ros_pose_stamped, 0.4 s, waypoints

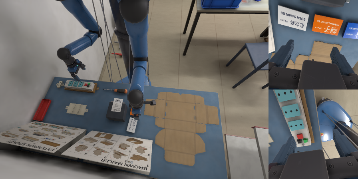R 274 -196 122, 0 0 -100, -93 -36 0, 94. L 316 325 112, 0 0 -100, -94 -35 0, 94. Base. Camera 504 496 921, -34 -30 -89, -50 86 -10
right_pose: {position: {x: 0.2740, y: -0.1960, z: 0.1224}, orientation: {x: -0.823, y: 0.568, z: 0.000, w: 0.002}}
right_gripper: {position: 0.0940}
left_pose: {position: {x: 0.3157, y: 0.3253, z: 0.1116}, orientation: {x: 0.821, y: -0.571, z: 0.000, w: 0.001}}
left_gripper: {position: 0.0940}
base: {forward: 0.0000, left: 0.0000, turn_left: 0.000}

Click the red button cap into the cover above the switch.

finished: true
